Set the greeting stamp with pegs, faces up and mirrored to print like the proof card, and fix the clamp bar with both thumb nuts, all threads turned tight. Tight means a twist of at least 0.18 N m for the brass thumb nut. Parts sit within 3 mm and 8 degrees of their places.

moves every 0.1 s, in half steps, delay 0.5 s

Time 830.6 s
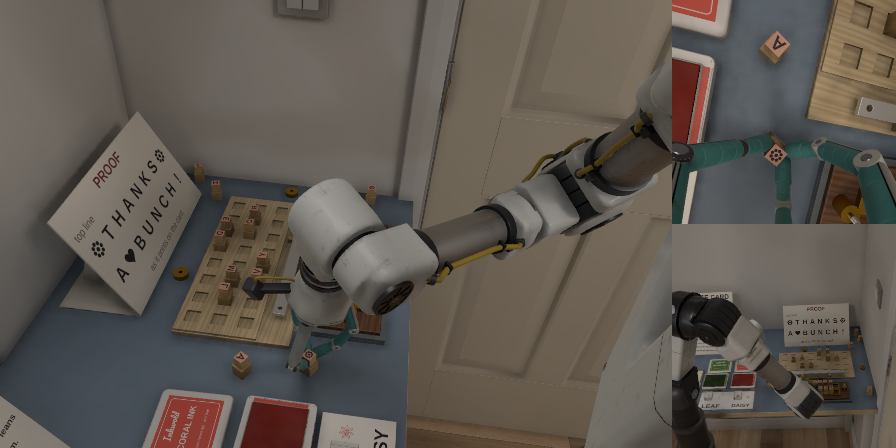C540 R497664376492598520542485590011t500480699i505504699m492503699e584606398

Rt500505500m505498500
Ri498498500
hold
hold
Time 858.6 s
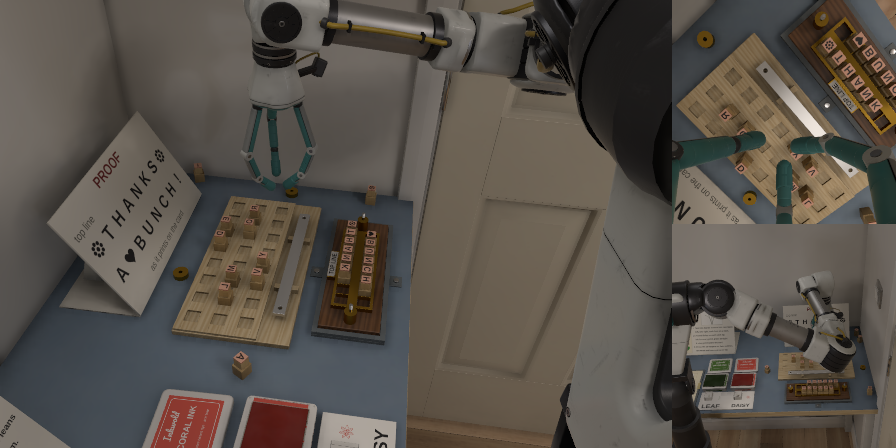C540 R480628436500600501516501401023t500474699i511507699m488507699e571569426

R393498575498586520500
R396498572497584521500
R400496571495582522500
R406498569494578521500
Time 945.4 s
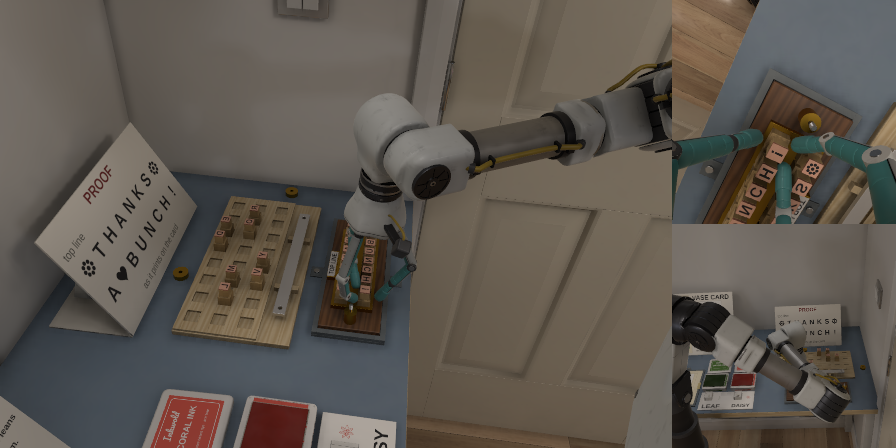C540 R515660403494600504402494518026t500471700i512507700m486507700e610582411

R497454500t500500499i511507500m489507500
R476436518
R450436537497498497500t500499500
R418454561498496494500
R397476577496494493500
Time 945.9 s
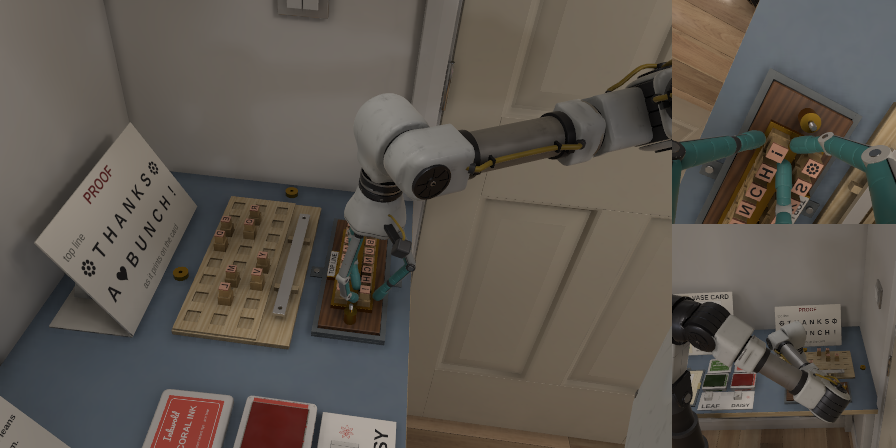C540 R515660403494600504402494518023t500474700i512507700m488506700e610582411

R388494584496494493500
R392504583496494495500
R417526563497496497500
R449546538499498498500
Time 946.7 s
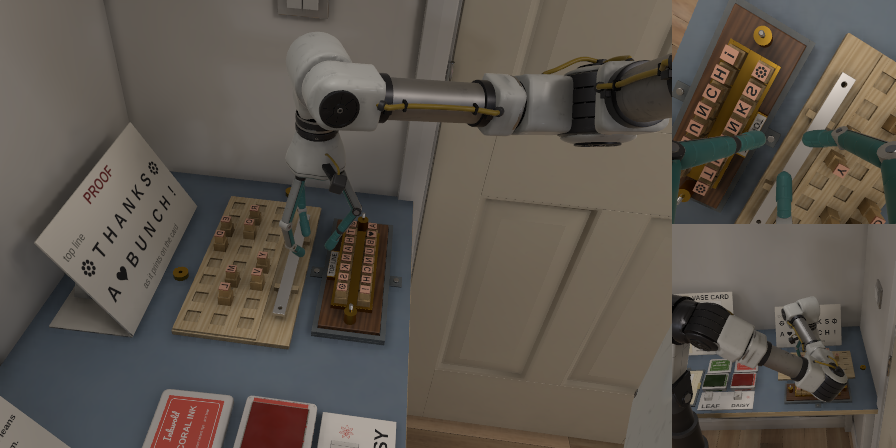C540 R492650422499600500401499514040t500474700i523513700m477513700e582585414

hold
hold
hold
R500508497
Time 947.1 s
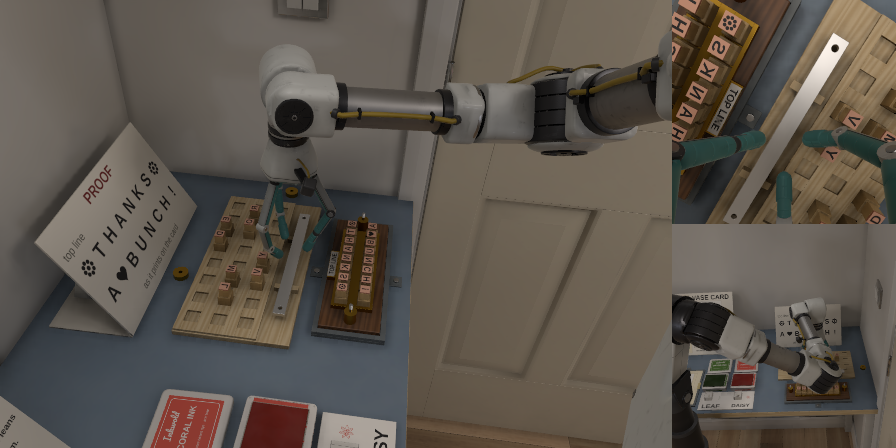C540 R487658426500600499401500513040t500474700i523513700m477513700e578587413

R500518497
R500526497
R500526497
R500516497
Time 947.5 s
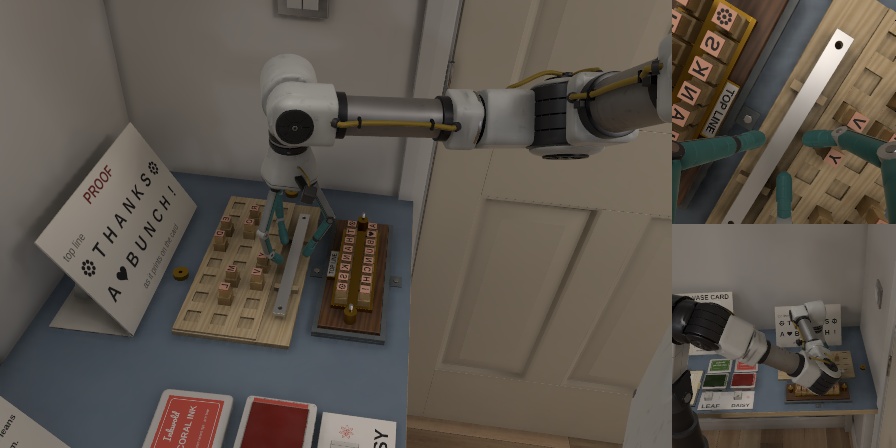C540 R487660426500600500401500513040t500474700i523513700m477513700e578588412

hold
hold
hold
Rt500506500i496497500m505497500
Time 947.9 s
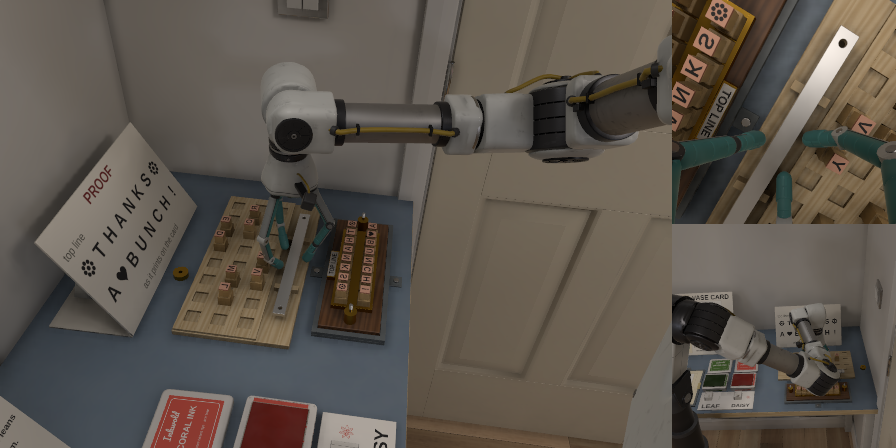C540 R487664426500600500401500513040t500474700i523513700m477513700e578588411

hold
Rt500506500i496497500m505497500
Rt500506500i495498500m505497500
Rt500506500i495498500m505497500
Rt500501500i495497500m505497500
Ri495496500m500499499
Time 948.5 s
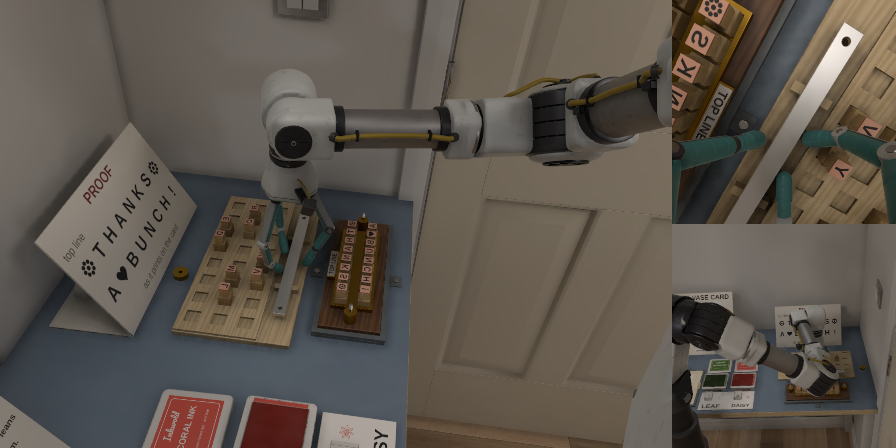C540 R487666426500600500401500513038t500475700i522513700m478513700e578589411

Ri495496499
Rt500501499i495496499
Ri495496499
hold
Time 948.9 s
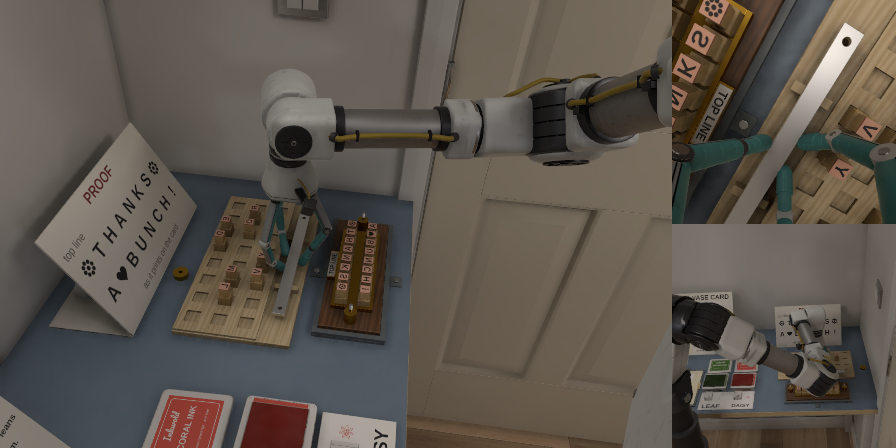C540 R487666426500600500401500513026t500481700i517511700m484510700e578589411

Rt500507498i496496498m504497499
Rt500511497i492493496m510494497
Rt500515496i488490494m514492495
Rm510492496
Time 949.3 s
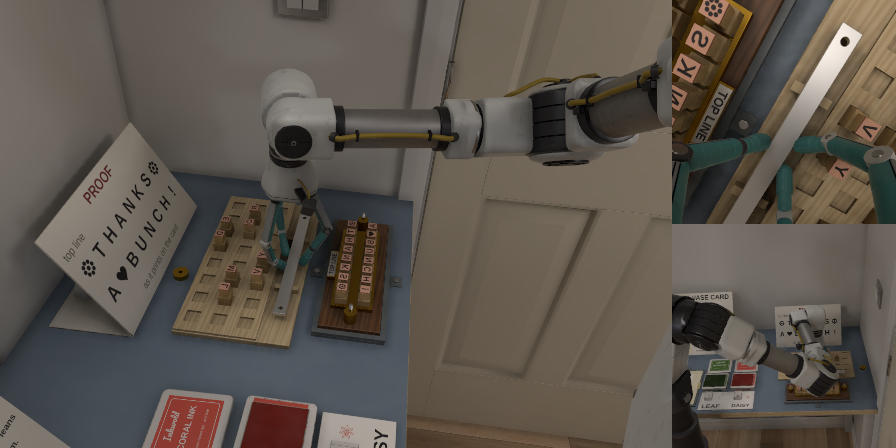C540 R487666426500600500401500513024t500479700i513509700m484510699e578589411

Rm505493498
Rt500512496i494489496m502492498
Ri495488496
hold
Rt500513496i496488497m502492498
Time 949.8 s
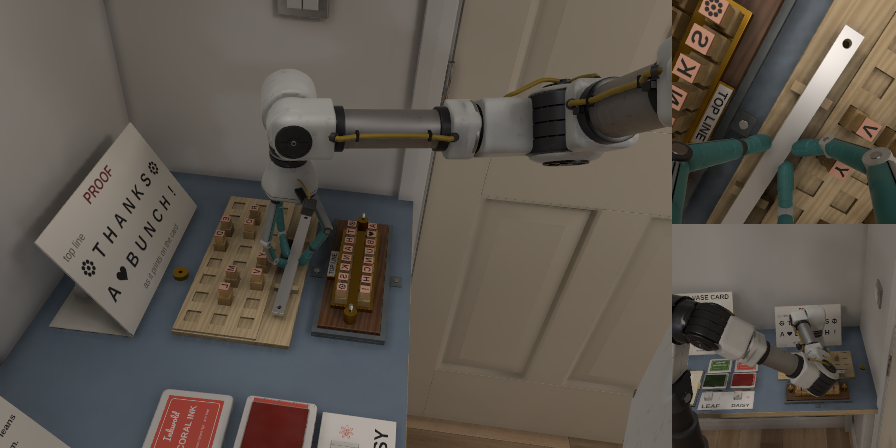C540 R487666426500600500401500513016t500481700i508508698m491508698e578589411

R500488497
R500472497
R502456499i497488497m501493499
R502450499
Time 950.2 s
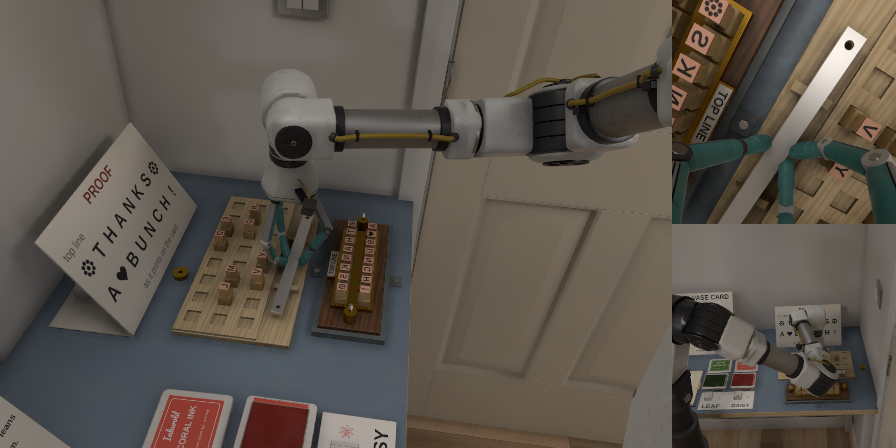C540 R487666426500600500401500513015t500480700i507508698m491507698e578589411

R500458497
hold
Ri498487497m501492498
hold
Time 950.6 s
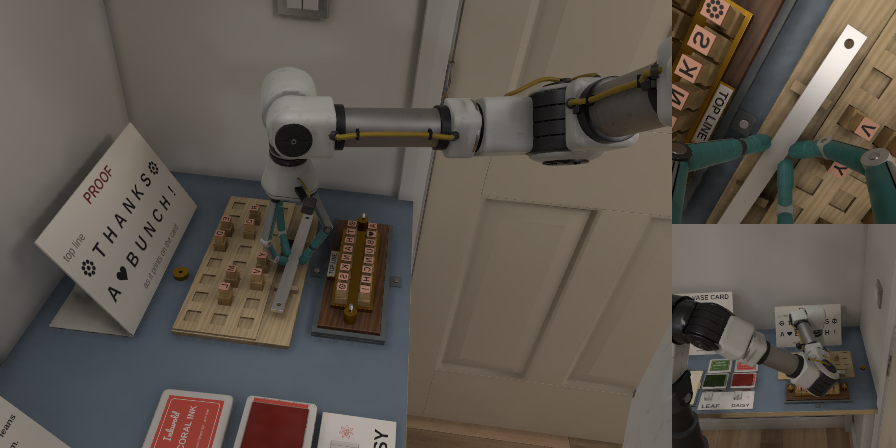C540 R487664426500600500401500513015t500480700i507507698m491507697e578589411

hold
R507478496i497489498m499492499
R517460496
R537452495502498499500
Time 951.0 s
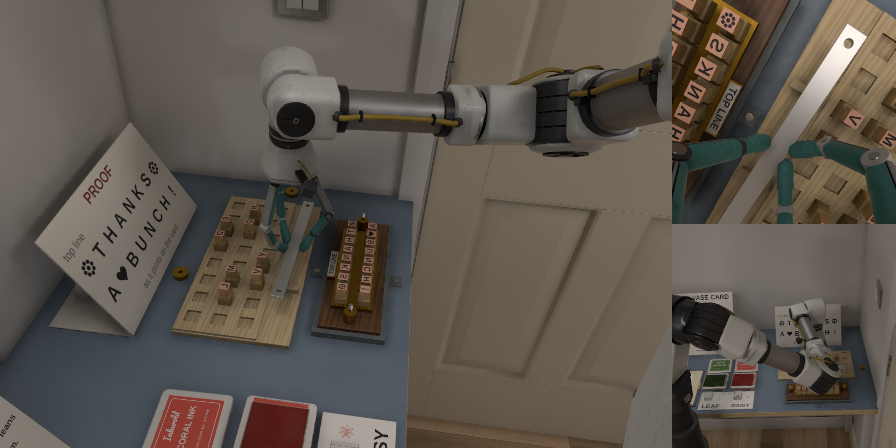C540 R487657426499600500401499513015t500480700i507507698m490507698e578587413

R559458492500498497500
R579474488498496494500
R593486489498496494500
R597498488499496493500
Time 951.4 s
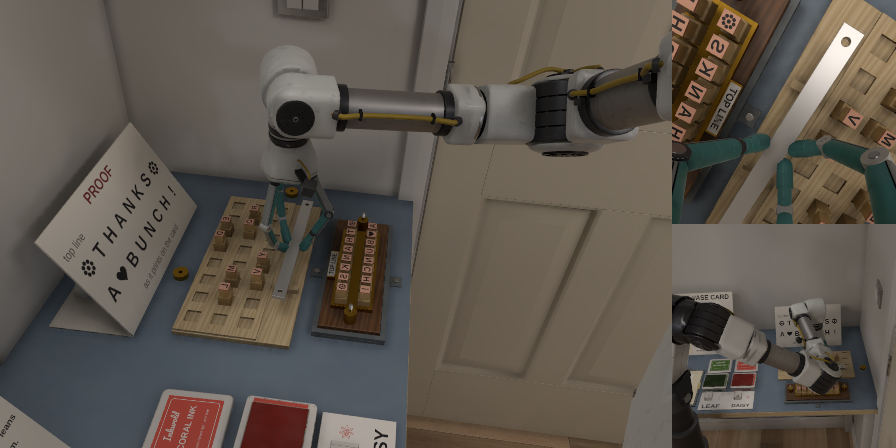C540 R487657426500600500401500513015t500479700i508506698m491506697e578587413

R593504489499496493500
R568518490
R539528493
R515524496499500498500
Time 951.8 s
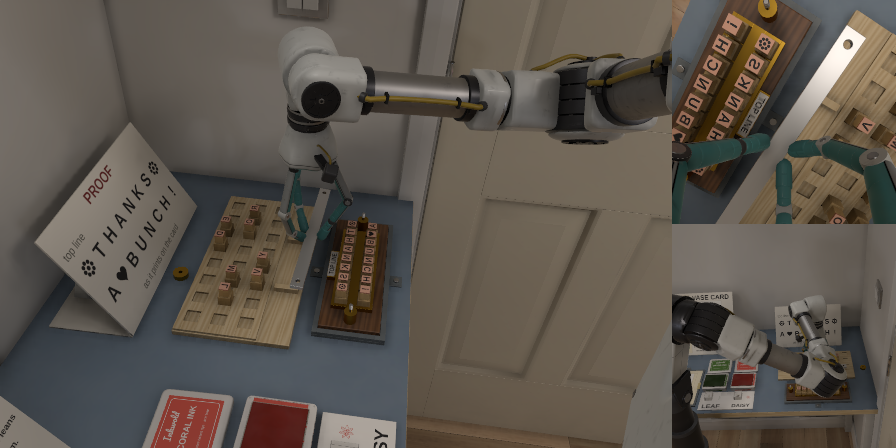C540 R496650425501600500401501512016t500479700i507506699m490506698e587583416

R503512497
hold
hold
hold
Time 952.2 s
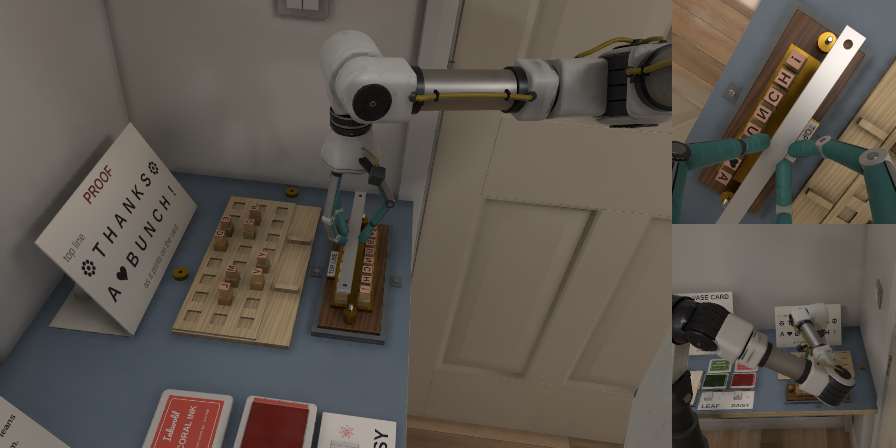C540 R512651423504600500401504509016t500479700i507506699m490506698e600577417

R500500497497498500500
R499504498494498502500
R499508498
R500508500t500515495
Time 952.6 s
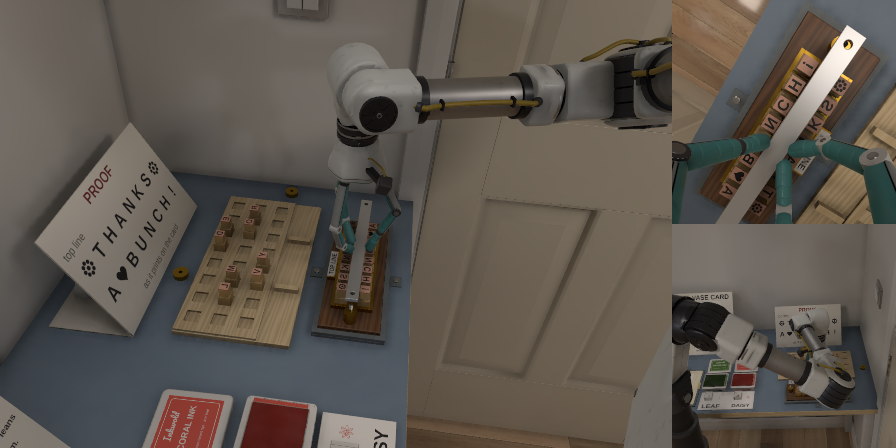C540 R514654423505600499401505509016t500479700i507506699m490506698e602578416

R500506497
hold
hold
Rt500512497i498493498m500495499
Rt500504499i500497500m500498500
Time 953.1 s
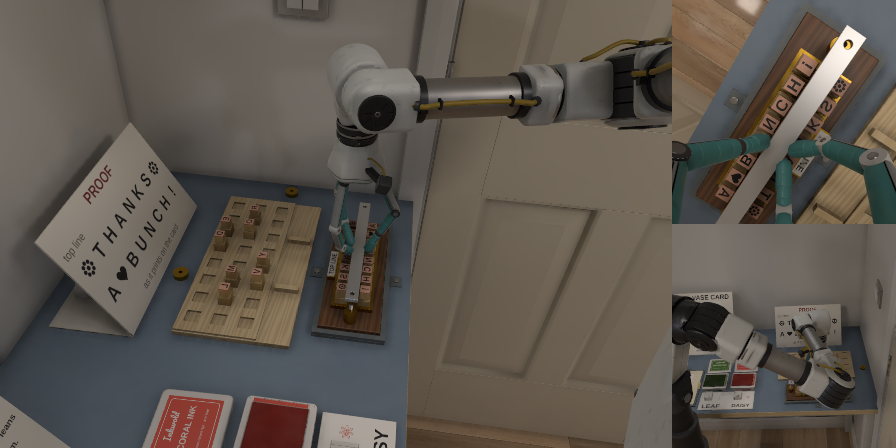C540 R513656423504600497400505508016t500479700i507506699m490506698e602578416

Rt500499500i501500500m499500500
Ri502500500m499501500
Rt500498500i503501500m498501500
Rt500498500i503501500m497501500
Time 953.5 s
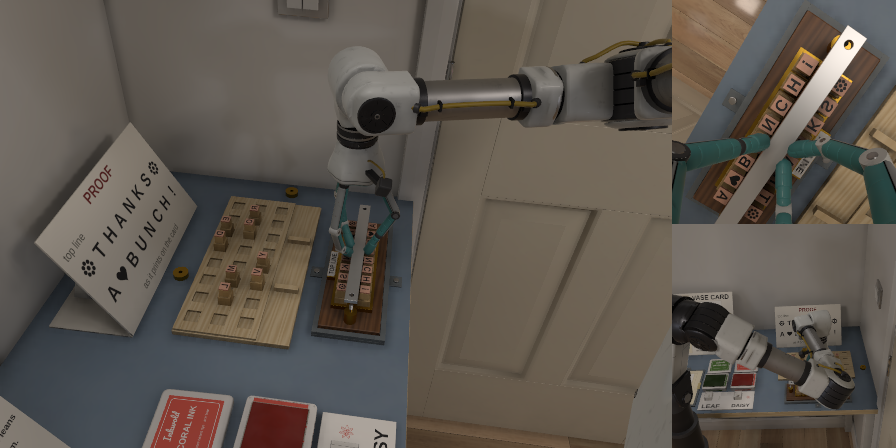C540 R513656423504600496400504508015t500479699i507506698m490506698e602578416

Rt500494500i508503501m491504501
Rt500492500i516507501m488507501
Rt500492500i518508501m486508502
Rt500499500i516507501m487508502
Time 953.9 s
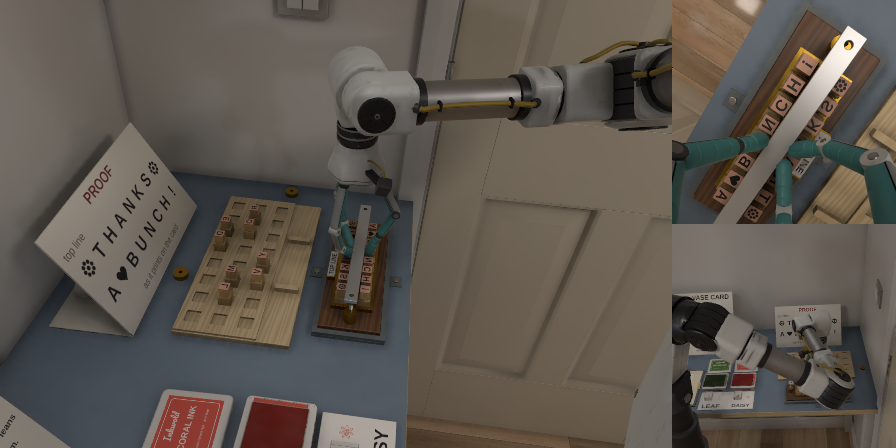C540 R513656423504600496400504508018t500477700i507507698m490506698e602578416

Rt500504500i508504501m490506503
Rt500506500i499499501m492506503
Ri495497500
hold
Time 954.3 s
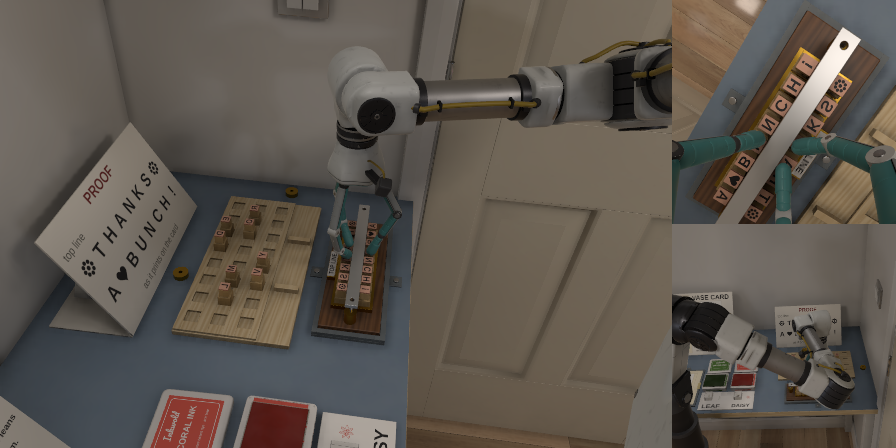C540 R513656423504600496400504508035t500470700i518511699m482510698e602578416

R502502499i496498500
Rm495504503
R500500497i499500500
R500488487m495504503
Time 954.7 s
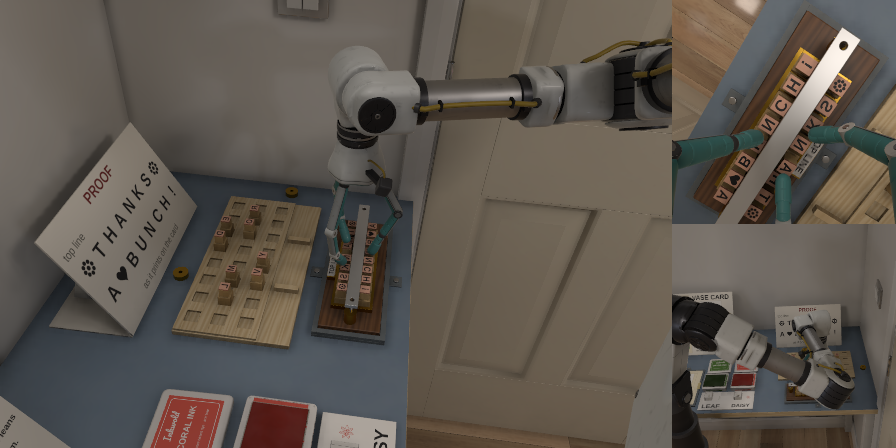C540 R513656423504600497400504508045t500473699i527515700m476513699e602578416

R498478473m496504503
R495478441501502502500
R490484411503504503500m503498499
R488492387504506505500m505496498
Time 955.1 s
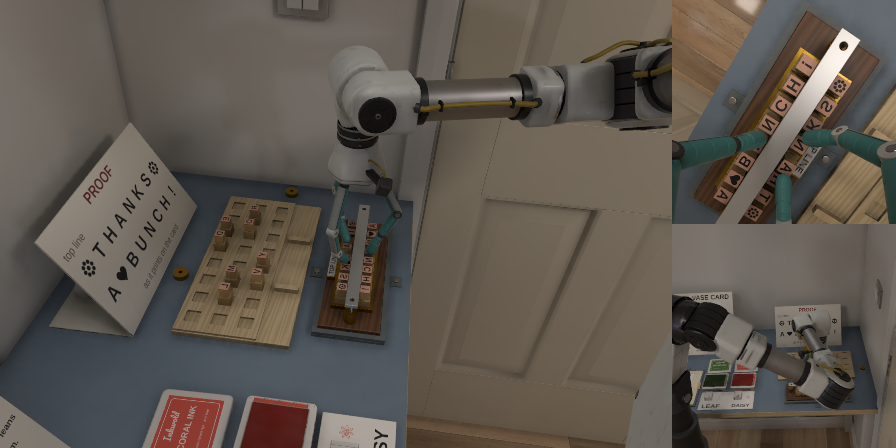C540 R513656423504600497400504508041t500474699i523513700m476514699e602578416

R487498385504506505500m505496498
R489504404
R493508430503502503500
R498508460
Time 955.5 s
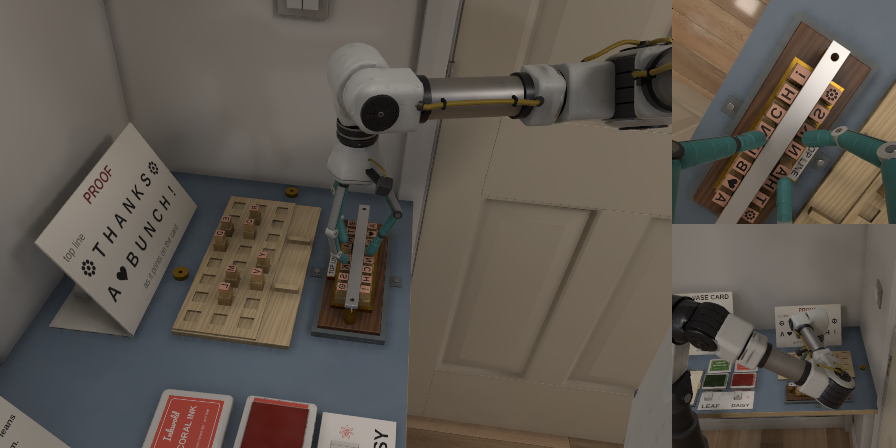C540 R513654419504600497400504509044t500474699i523513700m471517702e602578416

hold
hold
hold
Rt500497500i493496500m508495500
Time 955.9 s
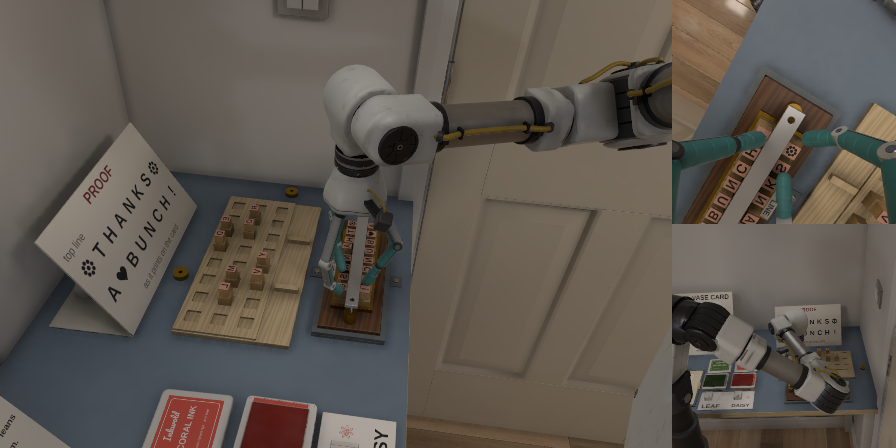C540 R510654399501600499401501512040t500474699i523513700m477513700e600585412

hold
Ri493496500m508495499
Ri496497500
Rm502499500
hold
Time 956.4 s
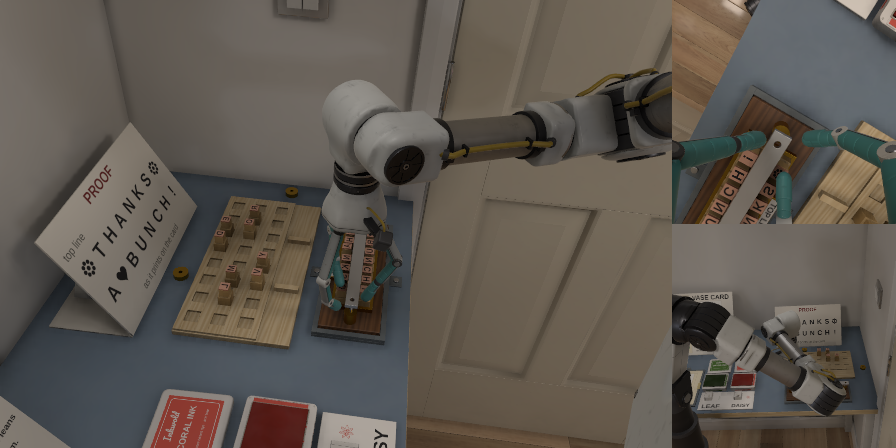C540 R510655396500600500401500512040t500474699i523513700m477513700e600586411

Ri499500500
hold
hold
R500508497500502500500
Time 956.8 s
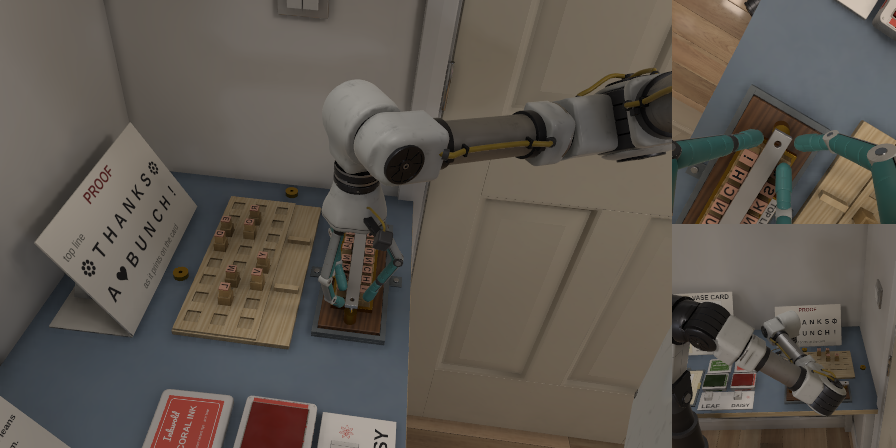C540 R510655396500600500401500512029t500471700i515509700m486508699e600586411

R500518497
R500518497
hold
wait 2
Rt500507501i494497500m506496500
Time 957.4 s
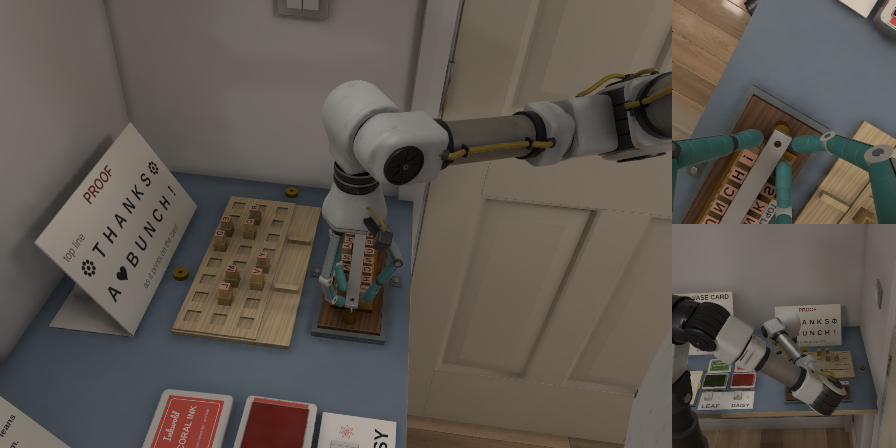C540 R510656396500600500401500513027t500471700i513508699m486508700e600587411

hold
R500498497t500508500i495497500m507496500
Rt500510499m506496499
Rt500512498i498497499m506495498
Rt500512497i497496499m506494497
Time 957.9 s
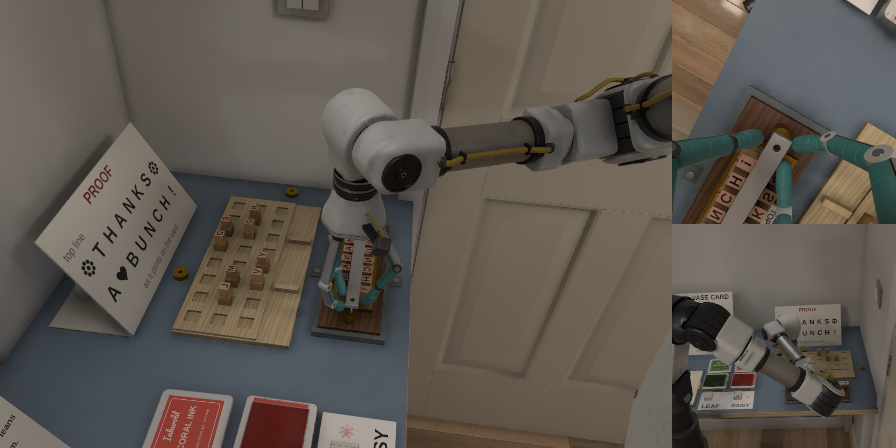C540 R510657396500600500401500513027t500471700i513508699m487508700e600587410

Rt500514496i496493498m505492496
Rt500515496i496491498m502490497
Ri495489497m501489496
hold
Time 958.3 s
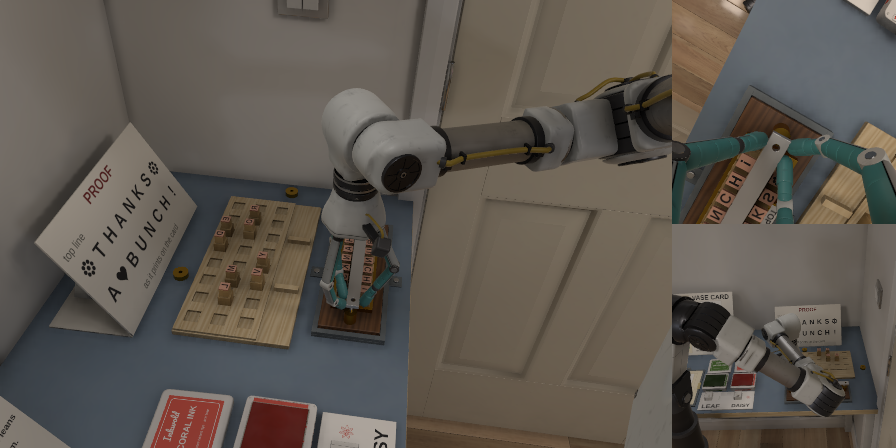C540 R510657396500600500401500513016t500478701i508506700m493506701e600587410

hold
R500492497
R500486497
R500482497
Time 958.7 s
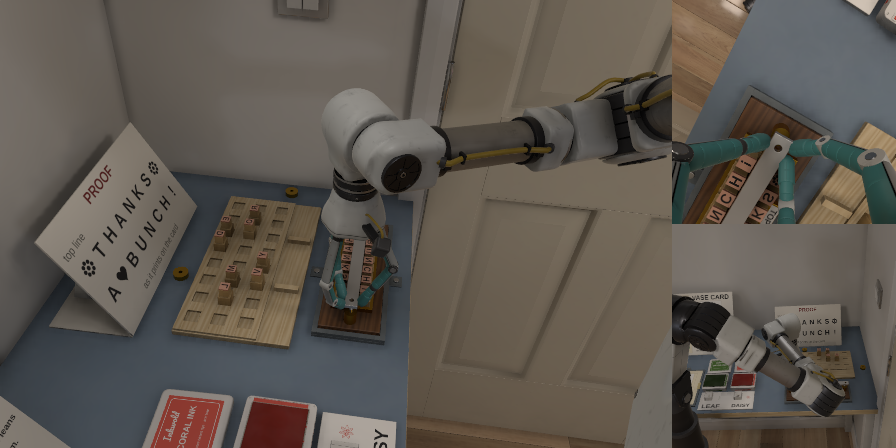C540 R510657396500600499401500513014t500479701i508507700m493506700e600587410

R500482497
R502486496
R500492494
R502496493500502500500
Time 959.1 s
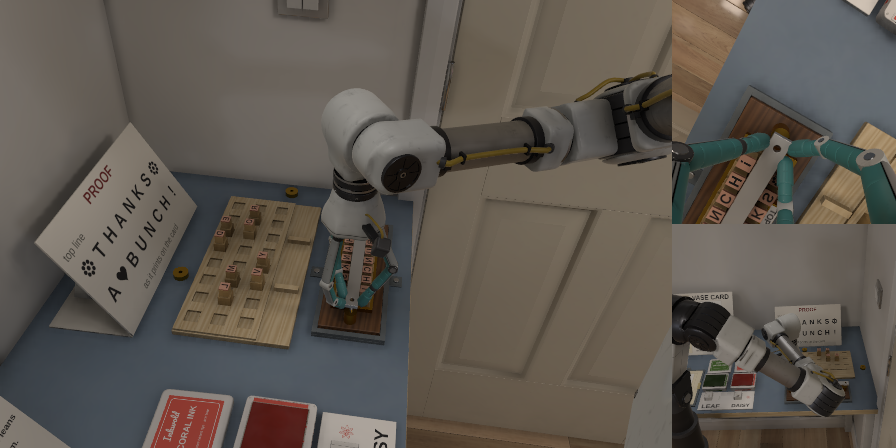C540 R510657396500600499401500513014t500479701i507506700m492506699e600587410

R501496492
hold
hold
R500498497
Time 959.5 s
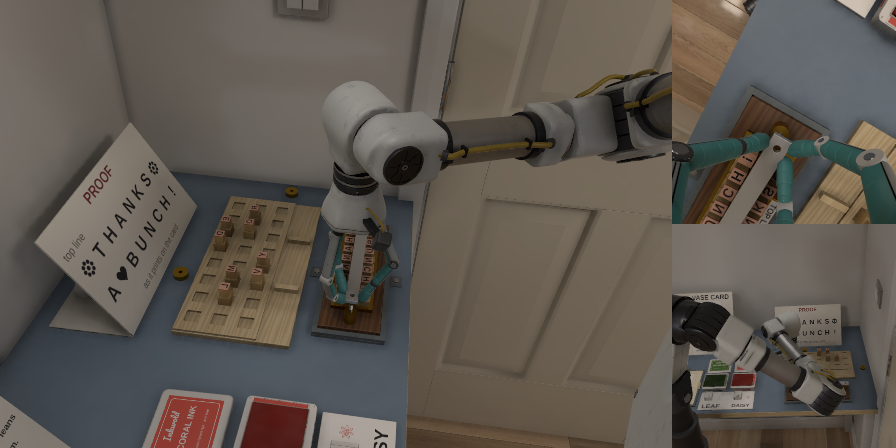C540 R510655396500600499401500513014t500479701i507506700m492506699e600586411

hold
hold
R499498498500496500500
R500498500500492500500
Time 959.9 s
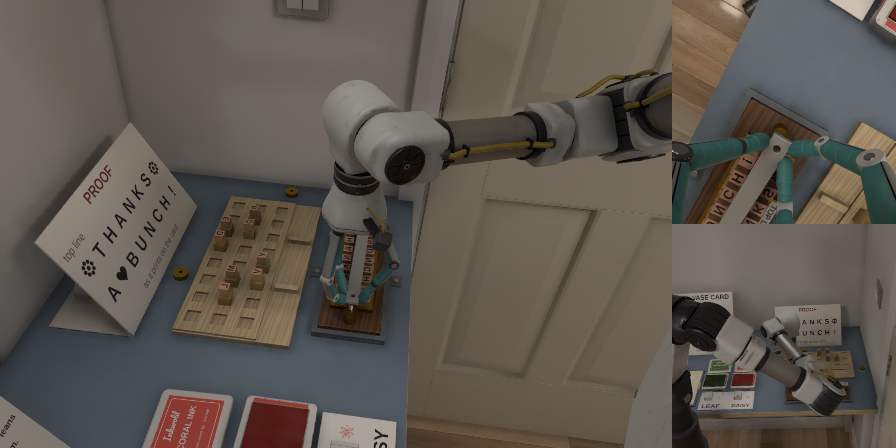C540 R510654395500600499401500514014t500479701i507506700m492506699e600587411

R500498497
hold
R500498494
R500498494
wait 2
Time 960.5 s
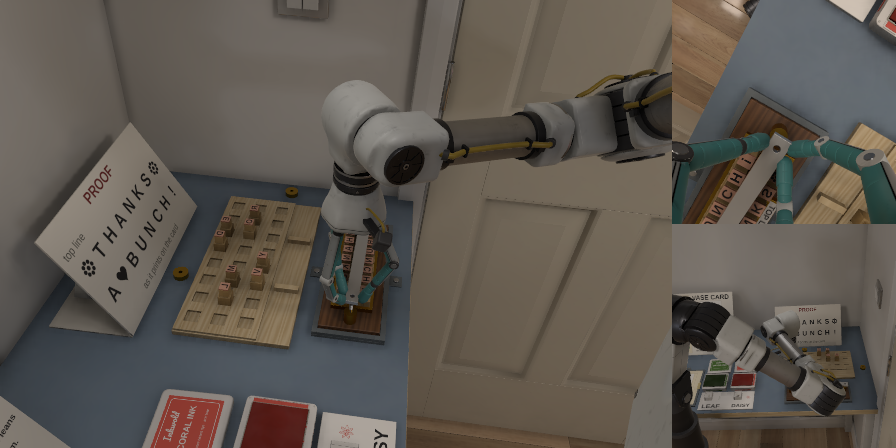C540 R510655395500600499401500511014t500479701i507506700m491505699e600586411

hold
R500496500501496502500
R500496500501494502500
hold
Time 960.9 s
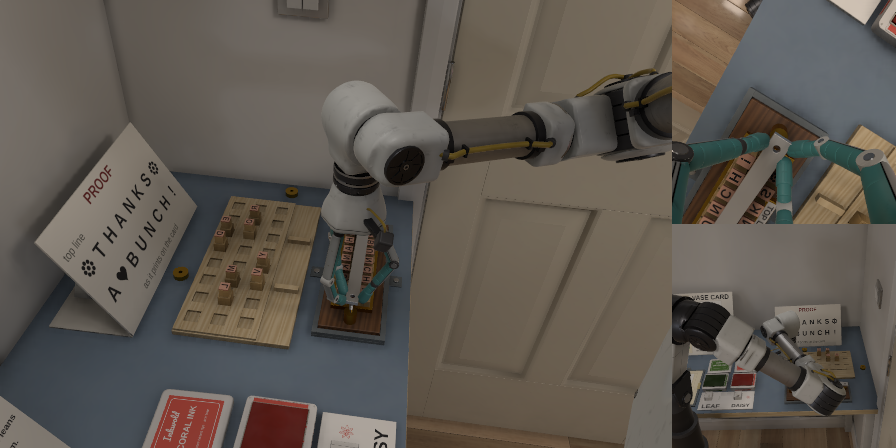C540 R510655395500600499401500510014t500479701i506506700m491505699e600587411

R500496494
hold
hold
R499498496
hold
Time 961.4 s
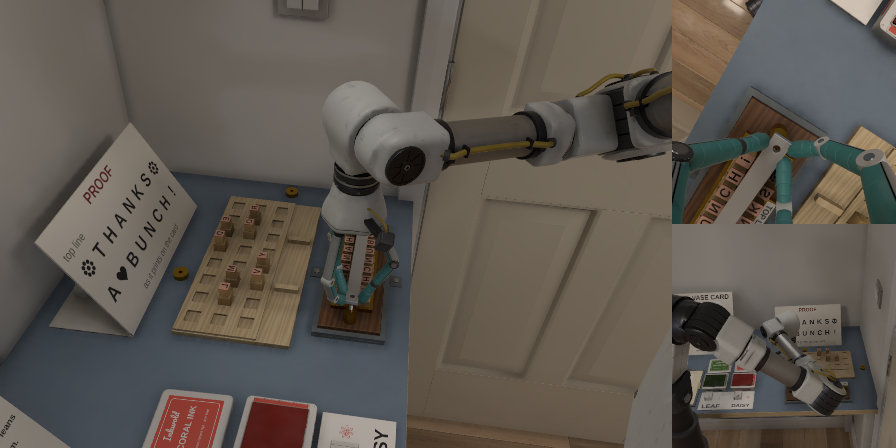C540 R510655395500600499400500508014t500478701i506506700m491505699e600586411

hold
hold
hold
hold
